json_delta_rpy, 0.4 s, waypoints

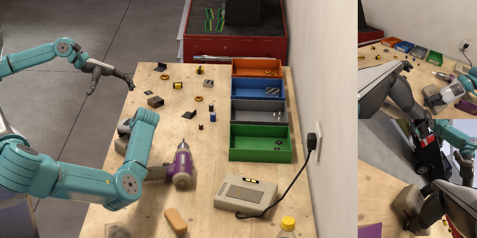R 569 31 26, 33 18 -93, -9 98 16, 74, tips 14 3 124, 21 98 127, 4 85 125. L 576 144 169, -20 -76 -62, -98 13 15, 96, tips 15 33 110, 21 -127 110, 4 -127 111. Camera -362 -1346 1117, 54 66 -52, 77 -64 -1

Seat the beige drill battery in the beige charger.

{"right": {"position": {"x": 1.6, "y": -2.5, "z": 14.2}, "rotation": {"roll": -0.1, "pitch": -0.1, "yaw": 0.0}, "grip": 0.61, "thumb": {"thumb_x": 3.9, "thumb_y": 40.2, "thumb_z": -5.9}, "index": {"index_x": -1.0, "index_y": -17.0, "index_z": 2.0}, "middle": {"middle_x": 0.0, "middle_y": -9.0, "middle_z": -1.0}}, "left": {"position": {"x": 0.5, "y": -0.3, "z": -0.3}, "thumb": {"thumb_x": 0.0, "thumb_y": 0.2, "thumb_z": -0.1}, "index": {"index_x": 0.1, "index_y": 0.0, "index_z": 0.1}, "middle": {"middle_x": 0.0, "middle_y": 0.0, "middle_z": 0.1}}}
